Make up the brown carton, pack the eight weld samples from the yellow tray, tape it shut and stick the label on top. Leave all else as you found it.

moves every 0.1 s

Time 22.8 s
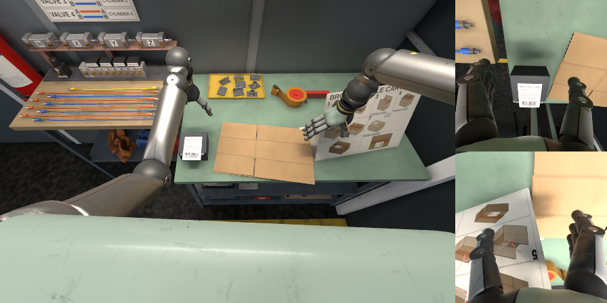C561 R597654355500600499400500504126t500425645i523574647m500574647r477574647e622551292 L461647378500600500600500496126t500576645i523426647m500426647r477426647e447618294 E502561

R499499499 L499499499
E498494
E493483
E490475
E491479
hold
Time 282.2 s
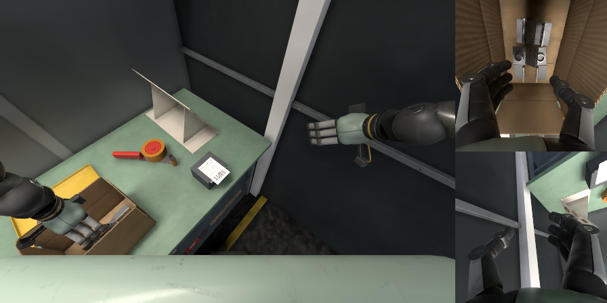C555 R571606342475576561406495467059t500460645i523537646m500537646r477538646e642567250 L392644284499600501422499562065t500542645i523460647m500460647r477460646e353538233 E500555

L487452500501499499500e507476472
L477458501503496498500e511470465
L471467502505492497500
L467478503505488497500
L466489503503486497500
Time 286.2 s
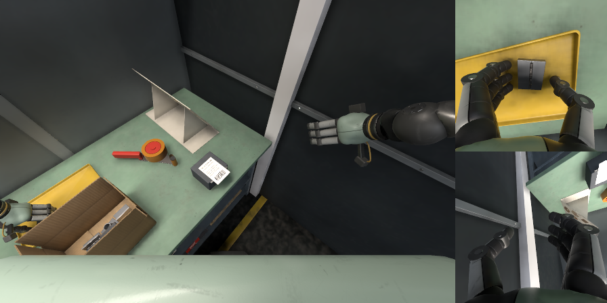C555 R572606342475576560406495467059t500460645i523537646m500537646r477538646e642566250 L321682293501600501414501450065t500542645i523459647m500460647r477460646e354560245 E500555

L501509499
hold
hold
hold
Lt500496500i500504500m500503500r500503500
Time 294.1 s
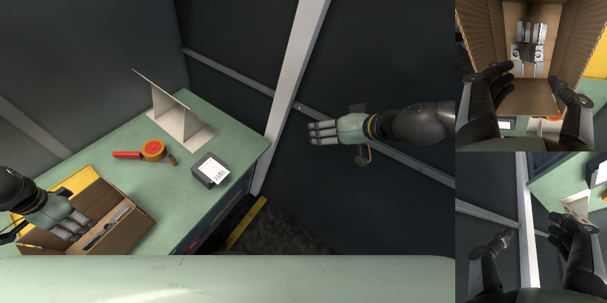C555 R571606342475576560406495467059t500460645i523537646m500537646r477538646e642566250 L390634285500600501422500562059t500539645i523463646m500463646r477463646e355532228 E500555

L470465507509500496500e516468457
L462476509510501495500e516476463
L457487511509502495500
L452494513507503495500
L451498513506503495500
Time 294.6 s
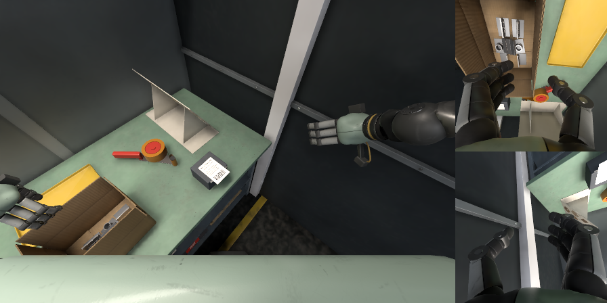C555 R571606342475576561406495467059t500460645i523537646m500537646r477538646e642567250 L369623292509598516423497564059t500539645i523463646m500463646r477463646e361522212 E500555

L454502512505503496500
L458506511504503498500
L466515509500502500500
L475526507495501502500
L484537505491501504500
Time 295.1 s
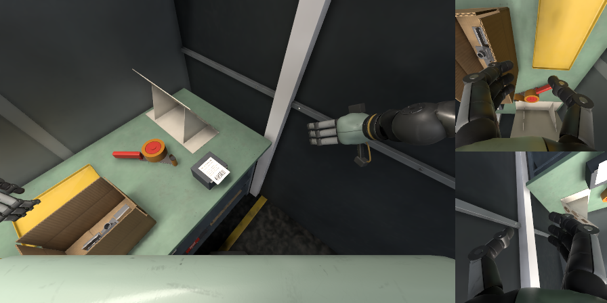C555 R572606342475576561406495467059t500460645i523537646m500537646r477538646e642567250 L349630298514598517426499568059t500539645i523463646m500463646r477463646e358526220 E500555

L490545504488501505500
L493548504486500506500
L494545503486500506500
L497528500491500504500
hold
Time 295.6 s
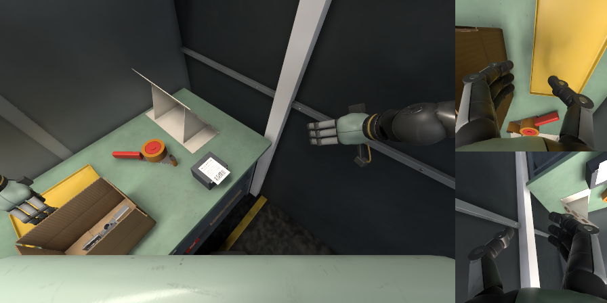C555 R572606342475576560406495467059t500460645i523537646m500537646r477538646e643566249 L344652299506600495427508568059t500539645i523463646m500463646r477463646e353546238 E500555

hold
L502498498
hold
hold
hold
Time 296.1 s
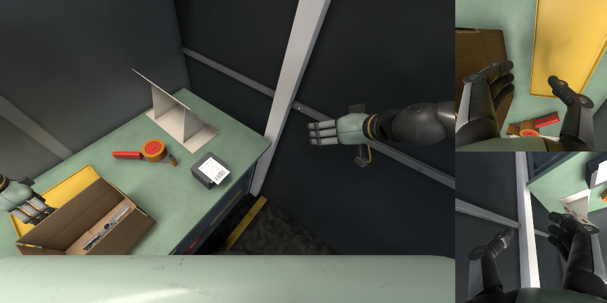C555 R572606342475576560406495467059t500460645i523537646m500537646r477538646e642567250 L344652299505600495427507568059t500539645i523463646m500463646r477463646e353546239 E500555

L501500500
hold
hold
hold
L504517495t500497500i500503500m500503500r500503500
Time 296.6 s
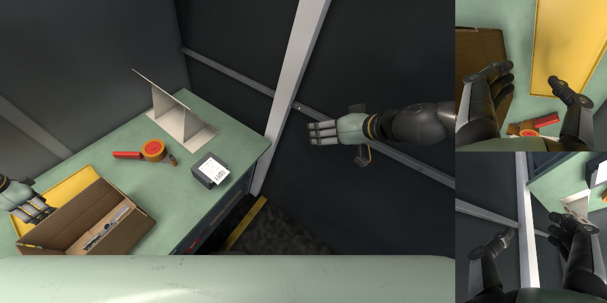C555 R571606342475576561406495467059t500460645i523537646m500537646r477538646e642566250 L344653299505600495427507568059t500539645i523463646m500463646r477463646e353546239 E500555

L507536492t500493500i500507500m500507500r500507500
L505545493t500490500i500510500m500510500r500510500
L501545497501499501500t500488500i500512500m500511500r500511500
L500540499t500488500i500512500m500512500r500512500
L501534499t500497500i500501500m500501500r500500501
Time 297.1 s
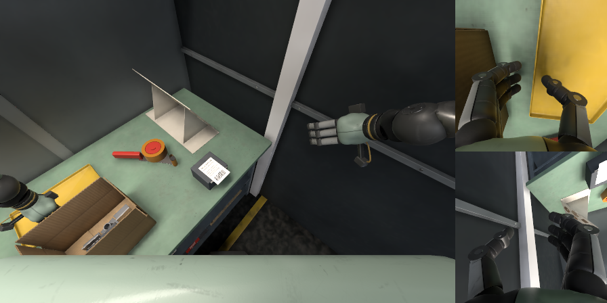C555 R572606342475576560406495467059t500460645i523537646m500537646r477538646e642566250 L346677297505600495426507567032t500526645i523477647m500477647r477477646e353556243 E500555

L501524498t500491498i500505499m500505499r500505499
L501513499t500499500i500501500m500501500r500501500
L500504499t500496500i500505500m500505500r500505500
Lt500499500i500501500m500501500r500501500
Lt500487496i500507498m500507498r500507498
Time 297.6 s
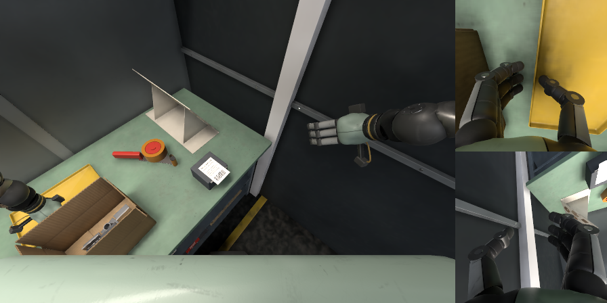C555 R571606342475576561406495467059t500460645i523537646m500537646r477538646e642566250 L346682297505600496426506567025t500522644i523480646m500479646r477479646e353561245 E500555

Lt500474489i500513496m500513496r500514496
Lt500469484i500517494m500517494r500517494
Lt500479489i500511496m500511496r500511496
Lt500519508i500491504m500491504r500491504
L501499500t500511507i500495503m500495503r500495503
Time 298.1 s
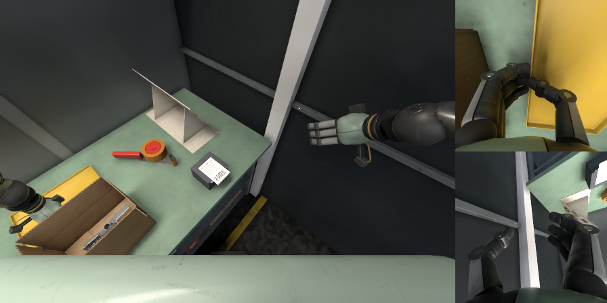C555 R571606342475576561406495467059t500460645i523537646m500537646r477538646e642566250 L346682297505600496426506567000t500505639i523488645m500488644r477488645e353561245 E500555

L500500501t500498501i500503500m500502500r500503500
L499501501t500485494i500510497m500509497r500510497
L498499501t500483492i500510497m500510497r500510497
Lt500486493i500509497m500509497r500509497
L499499500500500500500t500487493i500511496m500510497r500511496
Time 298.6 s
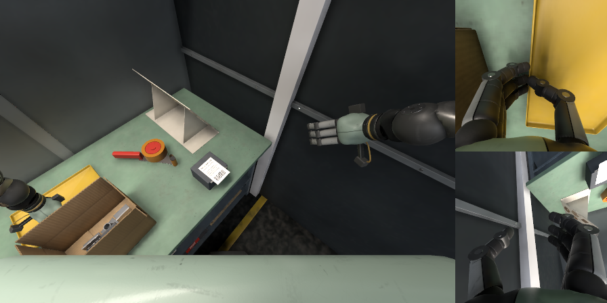C555 R571606342475576561406495467059t500460645i523537646m500537646r477538646e642566250 L346682298505600495426507567000t500500638i523490645m500490645r477490645e353562246 E500555

Lt500488494i500512495m500512496r500512495
Lt500489495i500511496m500510496r500511496
Lt500488494m500511496
L497500502t500487492i500512495r500512495
L495500505t500486492i500513495m500513495r500513495
L492500510t500485491i500514494m500514494r500514494
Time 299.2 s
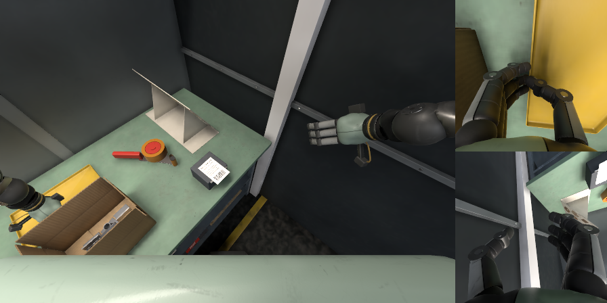C555 R571606342475576561406495467059t500460645i523537646m500537646r477538646e642567250 L344682299505600495426507567000t500500639i523491645m500491646r477491645e353562246 E500555

L489500513t500484490
L486500518t500483489i500514494m500514494r500514494
L484500521t500482488i500515494r500515494
L483501523t500480486m500515493r500515493
L482501523
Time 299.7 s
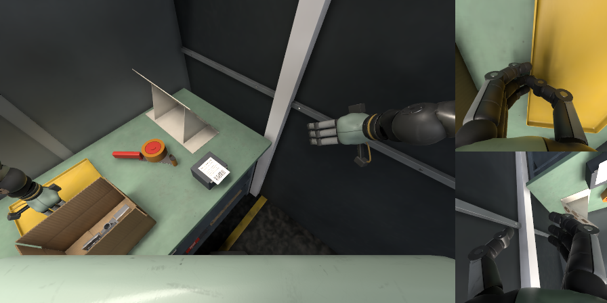C555 R571606342475576561406495467059t500460645i523537646m500537646r477538646e642567250 L337681308505600495426507567000t500500640i523492645m500492646r477492646e356570253 E500555

L483501523t500478484i500515493m500516492r500515493
L483501523
L486501519
L490500513
L495500507
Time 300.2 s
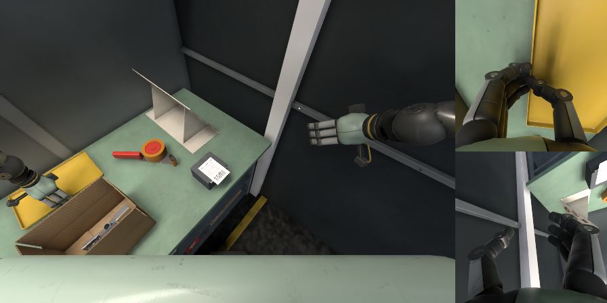C555 R571606342475576560406495467059t500460645i523537646m500537646r477538646e642566249 L329681318505600495426507567000t500500640i523492645m500492646r477492646e362577267 E500555

L498500503
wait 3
Lt500488493i500508497m500508497r500508497
Lt500501500i500501500m500501500r500501500
Li500499500m500499500r500499500
Lt500501500
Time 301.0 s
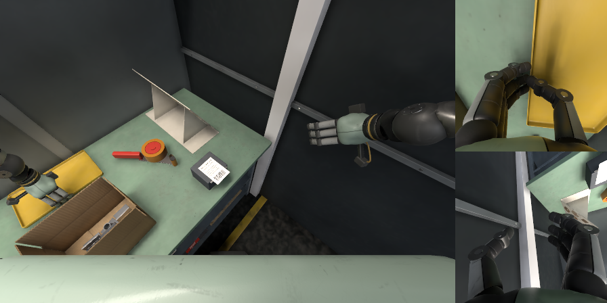C555 R571606342475576561406495467059t500460645i523537646m500537646r477538646e642566250 L329681319505600495426507567000t500501640i523490646m500490646r477490646e363578268 E500555

Lt500501500i500499500m500499500r500499500
Lt500502501i500499500m500499500r500499500
Lt500507502i500495500m500495500r500495500
Lt500517503i500492500m500490500r500492500
L501500499t500521504i500491500r500492500
Li500496500m500496500r500496500
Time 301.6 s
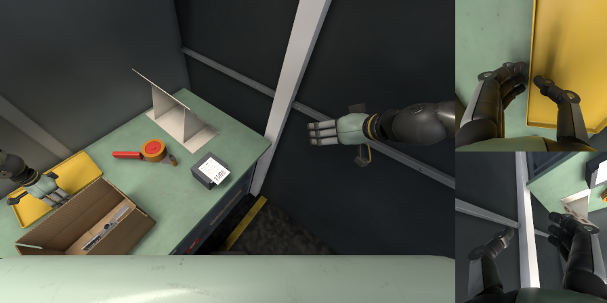C555 R572606342475576560406495467059t500460645i523537646m500537646r477538646e642566249 L329682319505600495426507567017t500516643i523482646m500481646r477483646e363578268 E500555

Lt500507502
Lt500501501m500502500
Li500501501
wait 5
L501499498
L502499498
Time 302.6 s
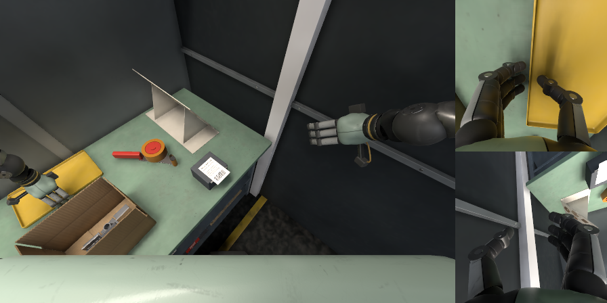C555 R571606342475576561406495467059t500460645i523537646m500537646r477538646e642566249 L329682319505600495426507567019t500519644i523483647m500483646r477482646e363578268 E500555

L502491498
L502478498
L501466498
L501458498
L501465498
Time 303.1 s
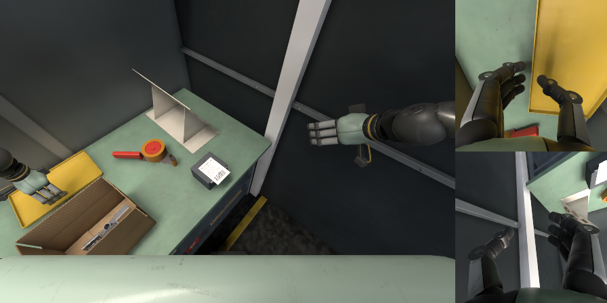C555 R572606342475576561406495467059t500460645i523537646m500537646r477538646e642566249 L330669318505600496426506567019t500519644i523483647m500483646r477482646e359571262 E500555

L501483498
hold
hold
hold
hold
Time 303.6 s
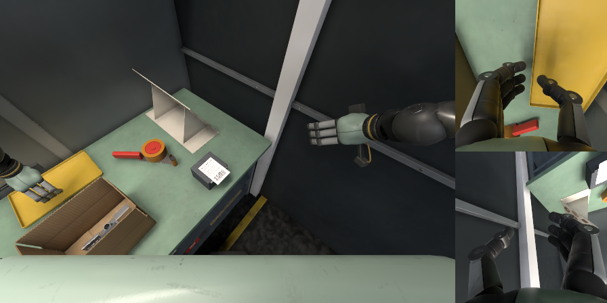C555 R572606342475576560406495467059t500460645i523537646m500537646r477538646e642566249 L330665318505600495426507567019t500519644i523483647m500483646r477482646e358569261 E500555

hold
L501498498
L501498498
hold
hold
R490502498499502500500t500499500i500502500m500502500r500502500 L517488508500498501500t500503501i500497500m500497501r500498501
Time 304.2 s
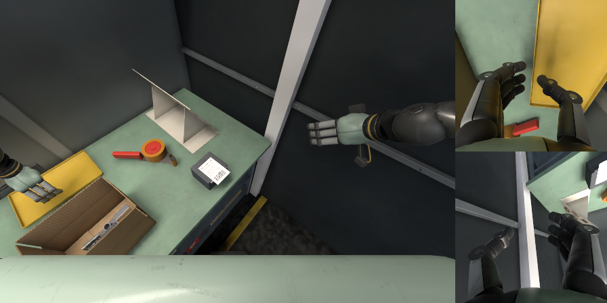C555 R571607342476576560405495468059t500460645i523537646m500537646r477538646e642566249 L330664318505600495426507567019t500519644i523483647m500483646r477482646e358569261 E500555

R478503497497502500500t500495500i500506500m500506500r500505500e486527537 L534478518500496501500t500506501i500494500m500493501r500494501
R473503499497502500500t500492500i500509500m500509500r500509500e483520544 L542474523500495501500t500509500i500491499m500490500r500491500e500491505
R473503499497502499500t500489500i500511500m500511500r500511500e486502542 L542474524500494500500t500511500i500489500m500489500r500489500e502488509
R472503498497502499500t500488500i500511500m500512500r500512500e489486539 L541474523501494500500t500512500i500488500m500489500r500488500e502485513
R473502497497502500500t500487500i500512500m500512500r500512500e489477536 L541474521501495500500t500513500i500488500m500488500r500488500e503482516
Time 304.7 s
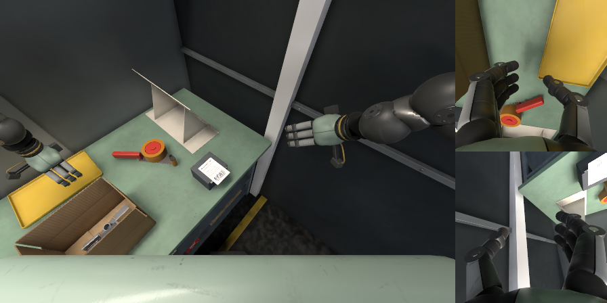C555 R556609341478579557404494472084t500449645i523550647m500551646r477551647e636571269 L352651331504600497419505559045t500532645i523469647m500469647r477469647e357563263 E500555

R473502496496502500500t500487500i500512500m500512500r500512500e488475536 L541474520500495501500e505480519
R474502497496502500500t500487500i500512500m500511500r500511500e485474536 L540474521500494501500t500506500e508480523
R474503498497502500500t500488500i500511500m500511500r500511500e483475534 L540474522500494500500m500498500e510480525
R474503498497502500500t500490501i500511500m500511500r500511500e479477533 L540474522500495500500e510480526
R473503497496502500500t500489500i500509500m500509500r500509500e476477534 L541474522500495500500e512479528
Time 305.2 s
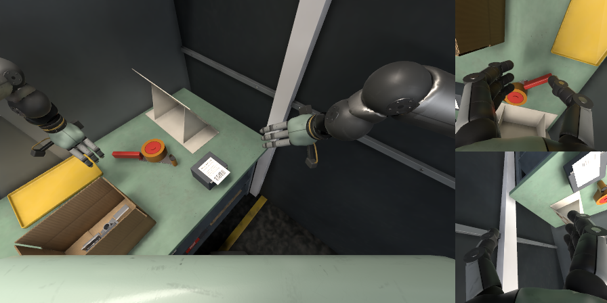C555 R541610340481583552403493476120t500432646i523569647m500569647r477569647e627557288 L374637343503600497414504550059t500539645i523463647m500463647r477463647e361551274 E500555

R473503497496502499500i500507500m500507500r500507500e474478532 L541474522501494500500e516479526
R473502497497502499500t500494499e472480530 L541474522501494501500e517479527
R476502497497502500500e473483525 L537477519500495501500e519478527
R485501498498501500500e483490515 L524485512500497500500e514483518
L509494503e507494509
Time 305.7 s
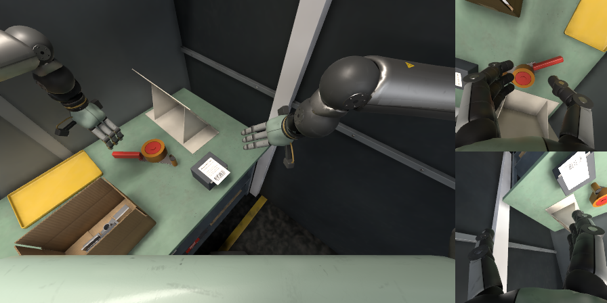C556 R530612339484586549402493480126t500424645i523574647m500574647r477574647e614547302 L391627352502600498410503543059t500539645i523463647m500463647r477463647e369540285 E500555

Le502501503
hold
L500499499
hold
R500499499 L501499501
